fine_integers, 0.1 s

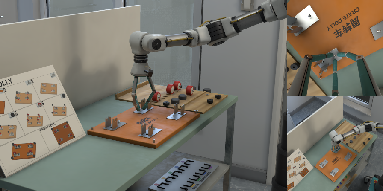R 655 -19 42, 1 0 -100, 97 26 0, 17, tips 0 -15 200, 13 7 200, -13 8 199. Base. Camera 166 1818 636, 24 -93 -27, -97 -25 0
65510,-1864,4153,19134,24834,12,1727,0,-1483,19951,1333,750,19974,-1290,762,19932,0,0,0

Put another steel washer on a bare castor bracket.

64831,-2177,6785,18621,25291,156,1795,0,-1513,19939,1315,729,19912,-1258,755,19916,0,3,0
